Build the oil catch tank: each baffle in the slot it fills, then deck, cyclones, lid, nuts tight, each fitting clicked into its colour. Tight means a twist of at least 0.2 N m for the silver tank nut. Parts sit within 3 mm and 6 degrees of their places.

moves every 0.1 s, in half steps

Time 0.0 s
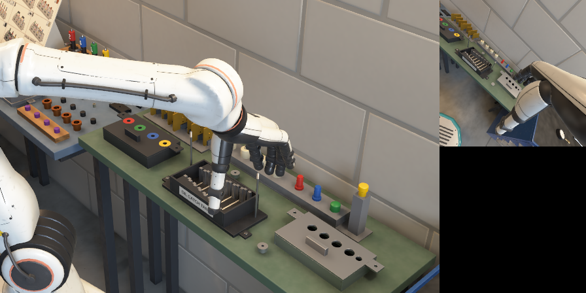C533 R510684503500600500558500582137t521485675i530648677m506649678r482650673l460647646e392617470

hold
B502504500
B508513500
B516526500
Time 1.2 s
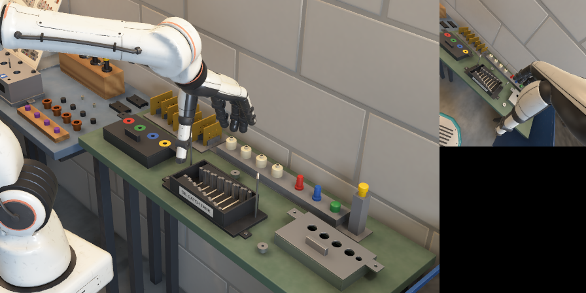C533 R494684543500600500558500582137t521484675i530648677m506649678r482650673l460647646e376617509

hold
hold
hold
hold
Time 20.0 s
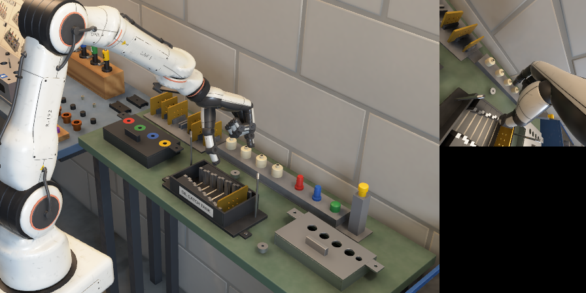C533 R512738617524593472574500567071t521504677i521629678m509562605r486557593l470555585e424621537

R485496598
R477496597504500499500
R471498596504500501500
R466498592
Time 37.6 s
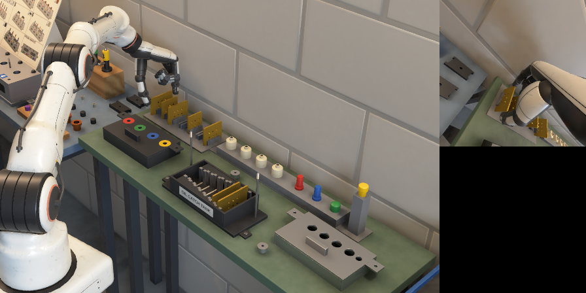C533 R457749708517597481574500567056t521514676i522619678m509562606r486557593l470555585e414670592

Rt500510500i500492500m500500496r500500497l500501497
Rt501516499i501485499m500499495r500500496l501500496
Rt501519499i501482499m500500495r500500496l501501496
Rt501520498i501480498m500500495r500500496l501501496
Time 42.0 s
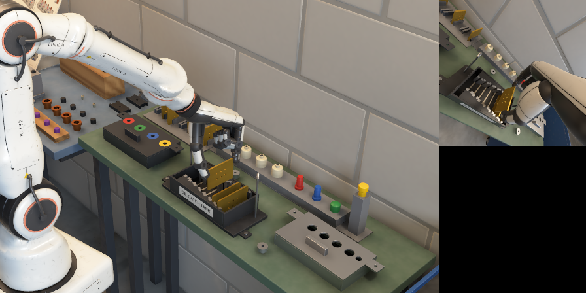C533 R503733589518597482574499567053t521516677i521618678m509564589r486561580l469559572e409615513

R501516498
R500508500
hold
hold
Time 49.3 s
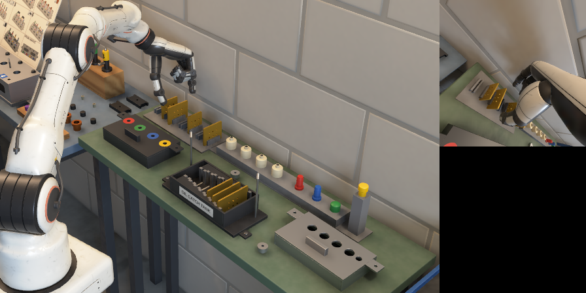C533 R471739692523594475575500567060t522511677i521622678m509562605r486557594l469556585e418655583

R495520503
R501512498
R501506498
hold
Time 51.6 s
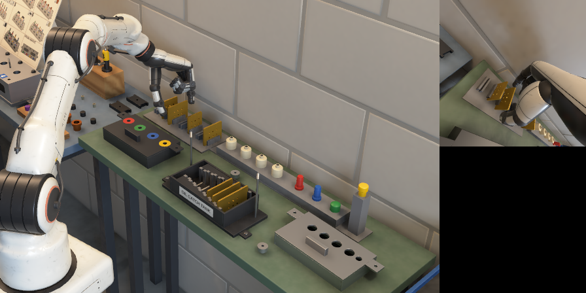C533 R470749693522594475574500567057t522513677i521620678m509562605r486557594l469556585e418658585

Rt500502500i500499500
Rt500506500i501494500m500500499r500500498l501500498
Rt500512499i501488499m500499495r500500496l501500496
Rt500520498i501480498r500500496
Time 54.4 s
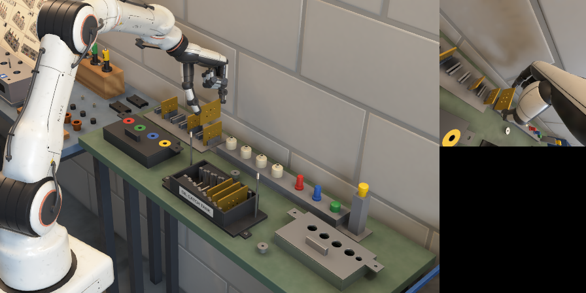C533 R497729658523594476574500567048t522520677i521613678m509565589r486561579l469560572e425632559

R538496401
R528498400
R521498398
R510498397498502501500
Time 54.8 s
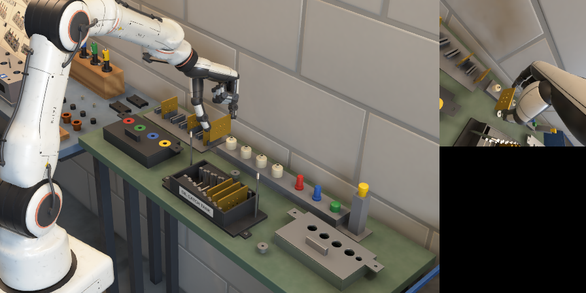C533 R503729639523594476574499567048t522520677i521613678m509565589r486561579l469560572e424624545

R501496394
R492496395
R488498396
R485498397
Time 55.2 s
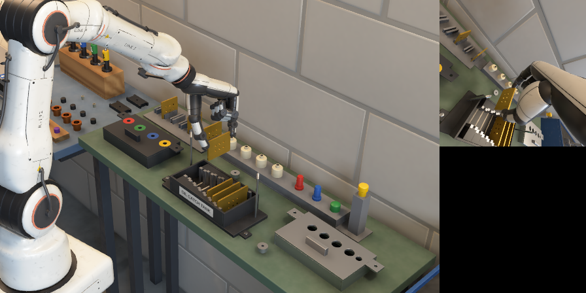C533 R501729613522594476574499567048t522520677i521613678m509565589r486561579l469560572e417617529

R484498401
R486498414
R492502431
R495514455498500501500
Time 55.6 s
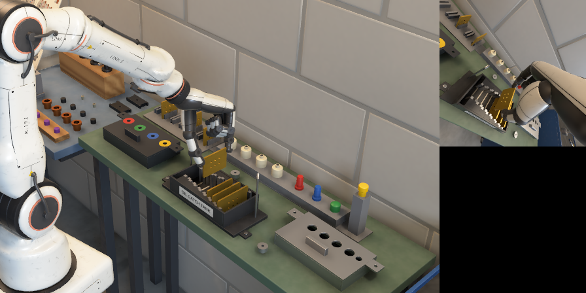C533 R499730596523594476574499567048t522520677i521613678m509565589r486561579l469560572e410615516

R495524474
R497526489
R499522496
R500514500t500520498
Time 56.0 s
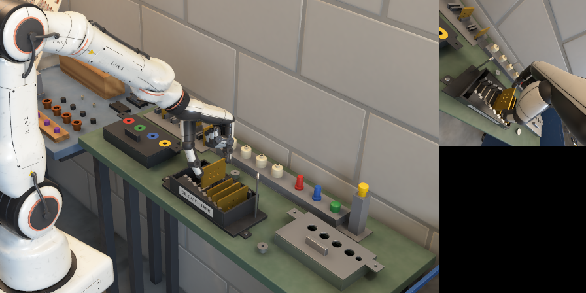C533 R499735593522594475574500567048t522520677i521613678m509565589r486561579l469560572e410615516

hold
hold
hold
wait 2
R500500500
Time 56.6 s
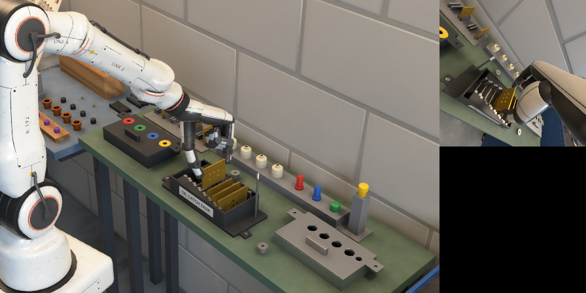C533 R499736594522594475574500567048t521520677i521613678m509565589r486561579l469560572e411615517

hold
hold
hold
R500502500
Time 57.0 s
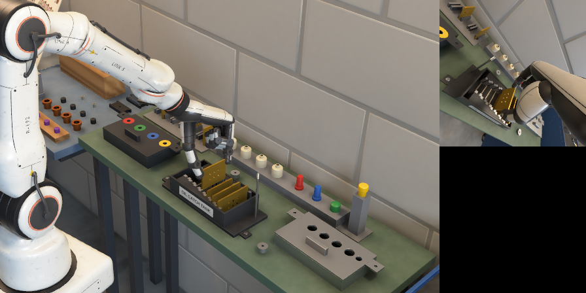C533 R499736594522594475574500567048t521520677i521613678m509565589r486561579l469560572e411615517

R500508500
R500512500502500499500
R499510498
R499506498
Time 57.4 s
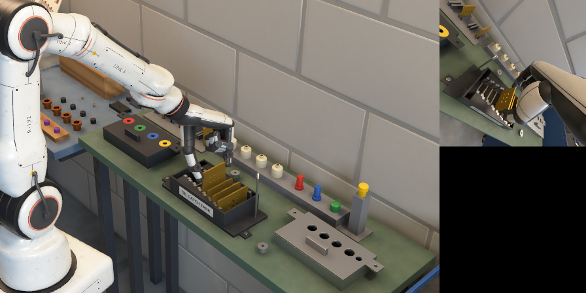C533 R499739594523594476574499567048t521520677i521613678m509565589r486561579l469560572e412615518

hold
hold
hold
R501504498
R501514498
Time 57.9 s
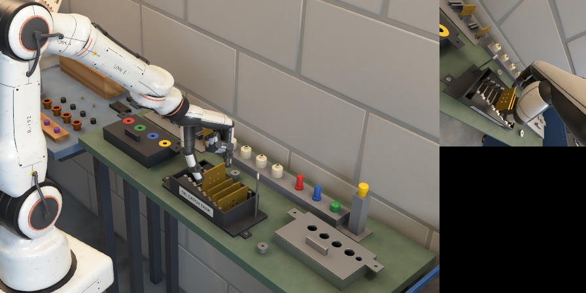C533 R499739594523594476574499567048t521520677i521613678m509565589r486561579l469560572e412615518

R499526498
R498530499
R498526499
R500520500t501515498i502485498
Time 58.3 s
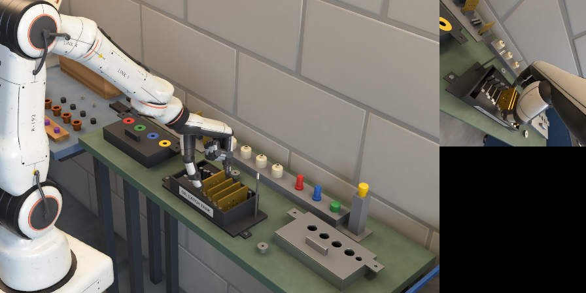C533 R499745594523594476574500567048t521520677i521613678m509565589r486561579l469560572e415616522

R501510498t500505500i500495500
Rt500499500i500501500
Rt500499500i500501500
Rt500498500i500502500
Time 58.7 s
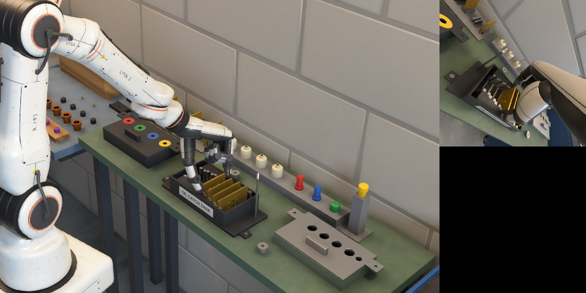C533 R499747594523594476574499567050t521519677i521616678m509565589r486561579l469560572e416616523

Rt500497500i500502500
Rt500493500i500505500m500499502r500499502l500499502
Rt500489500i500506500m500499508l500500504
Rt500488500i500507500m500499508r500497508l500498505
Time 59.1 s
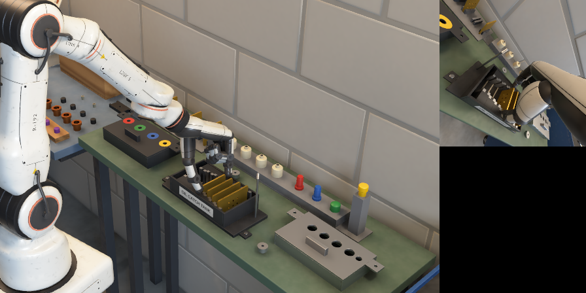C533 R499747594523594476574499567051t521518677i521617678m509563594r486560582l468559575e416616523

R499500498499500502500t501487499i500508500m500500509r500498505l501497508
Rt501486499i500509500m500499507r500496506
Rt501485499i500509500m500499507r500497505l501498504
Rt500501500i500509499l501500502
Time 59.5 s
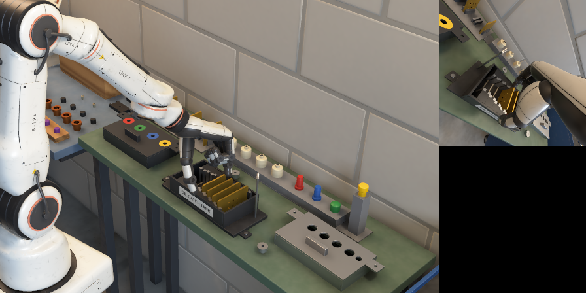C533 R499747594522594476574500567066t522504676i521619678m509562604r486555590l469555583e415616522

Rt500506500i500509499r500500503l501500502
Ri500509499r500501502
Ri500510500r500501502
Rr500501502
Ri500510500
Ri500511499
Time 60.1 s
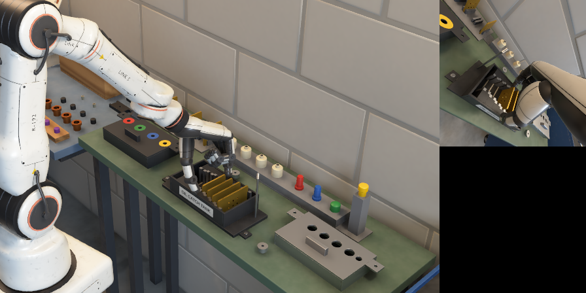C533 R498747594522594476574500567060t522510676i521620678m509562605r486557594l470556584e415616522

hold
Ri500512499
hold
R503490503i500512499
R503478503i500513499
R503464505i500501500
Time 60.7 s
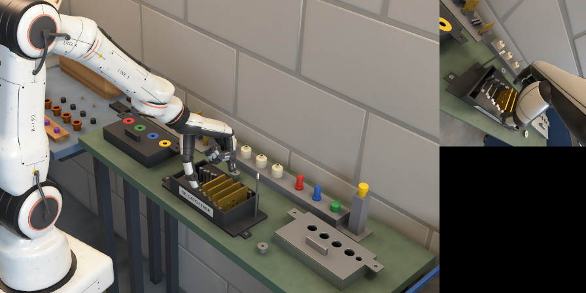C533 R499744594522594476574500567066t522510676i521632677m509562605r486557594l470556584e415616521

R503458509t500505501i500494501
R508466521i500491501
R514480538i500493500
R521490561t499501500i500495500
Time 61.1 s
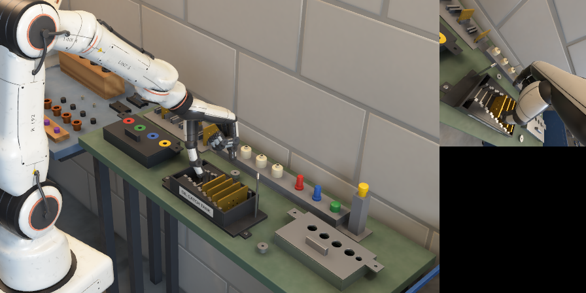C533 R501737601522595476574500567056t522515677i521622678m509562605r486557594l470556584e414616521

R528496580i500495500
R530500588501500498500t500503499i500495500r500500499
R526500594t500500499i500498500r499500500
R518498598t500499500
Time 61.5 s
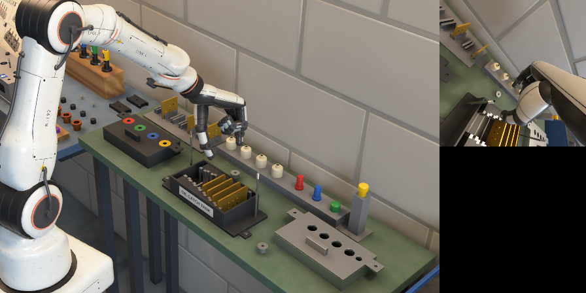C533 R507738621522594475575501567053t522516676i521618678m509562605r486557593l470556584e422620535

R510496599
R497496599
R486498600
R477498597501500496500
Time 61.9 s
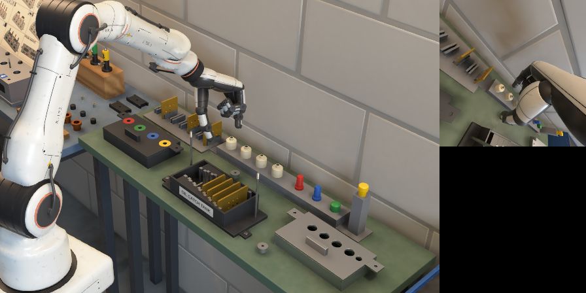C533 R505738643522594475575501566054t521515677i521618678m509562605r485557594l470556584e427627550

R470498593
R469498582
R474498572
R480506551
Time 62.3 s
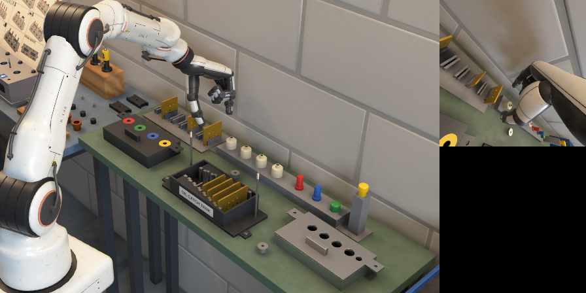C533 R499738661523594474575500566054t521515677i521618678m509562605r485557594l470556584e427635562

R486514533
R493520515
R499518504
R501512498
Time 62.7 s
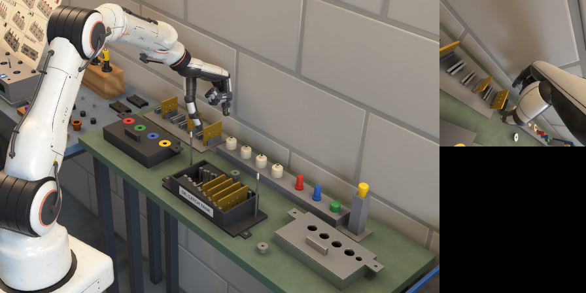C533 R497742664523594475575500567054t521515677i521618678m509562605r485557594l470556584e427638566

R501504496
hold
hold
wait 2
R501504498
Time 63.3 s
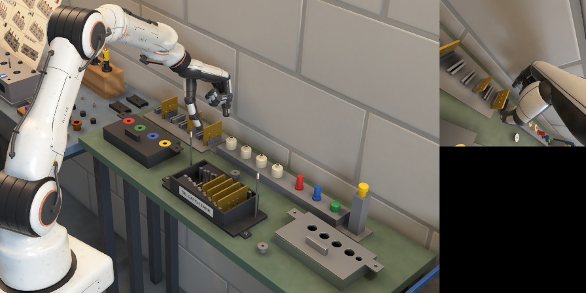C533 R498743664523594475575499567054t521515677i521618678m509562605r485557594l470556584e427638566

R501512498
R499520498500498500500
R499522498
R499520496
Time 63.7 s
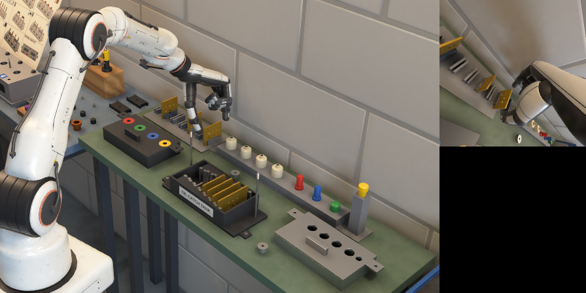C533 R498747664523594475574500567054t521515677i521618678m509562605r485557594l470556584e428639567

R501514496
R501506498
hold
hold
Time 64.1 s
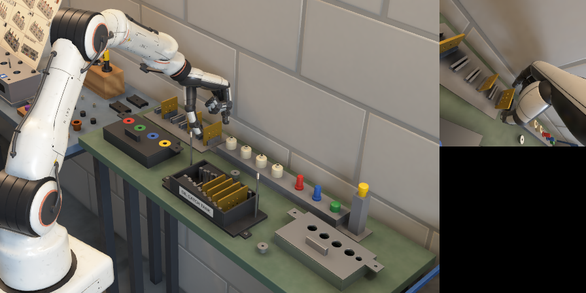C533 R498749664523594475574499567054t521515677i521618678m509562605r485557594l470556584e428640568

Rt500503500i500497500
Rt500508500i500491500
Rt500501500i500499500
Rt500506500i500495500m500500499r500501499l500500499
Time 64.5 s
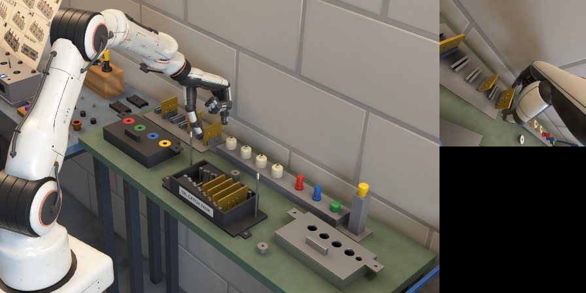C533 R498749664523594475574499567048t521519677i521614678m509562605r485557594l470556584e428640568

Rt500501500i500498500m500500501r500501500l501500500
Rt500504500i500495500m500500501
Rt500499500i500495500
Rt500504500m500500499
Rt501512499i501489499m500500496r500500496l500500497
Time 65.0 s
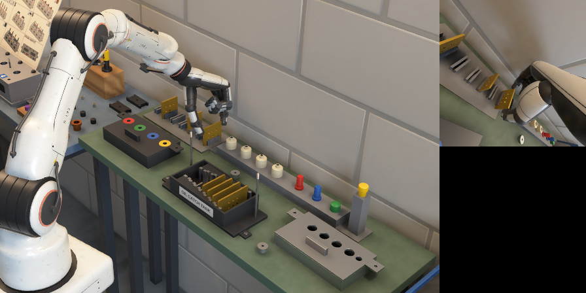C533 R498749664523594475574499567043t521521677i521609678m509562605r486557593l470556584e428640568

Rt501520497i502484497m500499495
Rt501520497i502483497m500500495r500500496l501501496
Rt501521497i502481497m500500495r500500496l501501496
Rm500500496r500501496
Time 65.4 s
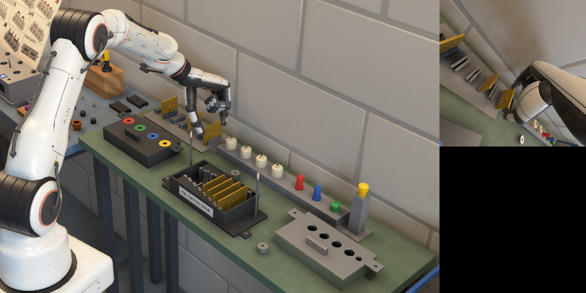C533 R498749664523594475574499567041t522523677i522609678m509562598r486557588l470557579e428640568

Rm500500496r500501496l500501497
Rm500500496r500501496l500501497
Rm500500496r500501496l500501497
Rm500500496r500501496l500501497
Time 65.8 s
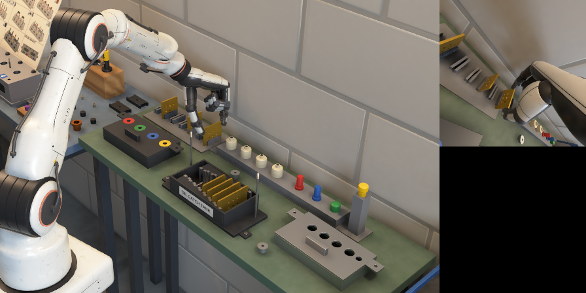C533 R498749664523594475574499567041t522523677i522608678m509562593r486558583l469558575e428640568

hold
R501488498m500501497r499502498l500501498
R501476496
R501456496
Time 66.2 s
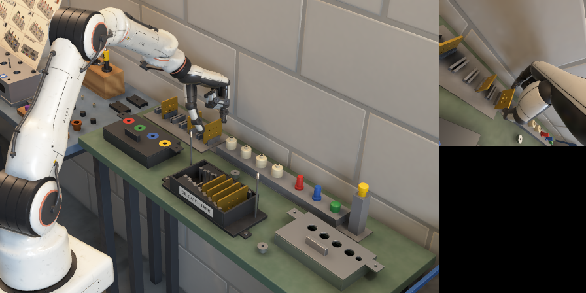C533 R498746664523594475574499567041t522523677i522608678m509563589r485560580l469559573e428639567

R502442492m500501499r500502499
R506440481
R510446467
R516460446
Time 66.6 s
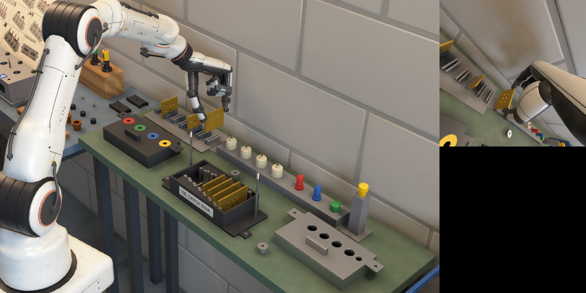C533 R499734659523594476574499567042t522523677i522609678m509564589r486561580l469559572e427634561

R522474427
R527484412
R526488401
R517492395
